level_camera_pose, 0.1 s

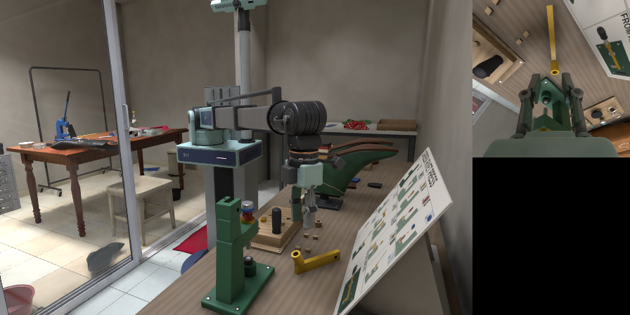R 142 290 647, 0 100 0, 40 0 -92, 35. Base. Camera 420, -1 22 98, 100 3 0
R535573412500600500540500408035 B500500500

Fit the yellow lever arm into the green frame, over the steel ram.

R543585414500600500544500410035
